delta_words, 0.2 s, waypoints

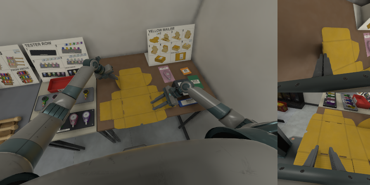R 105 722 339, -69 71 -14, -20 0 98, 40. L -185 714 575, 41 87 28, 86 -47 18, 2. Base. Head -12 58. Camera 762, 0 85 53, 100 0 0

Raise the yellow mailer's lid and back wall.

R left 1 away 5 tipaway 0 L left 1 away 6 tipaway 0 close 2 B497500500
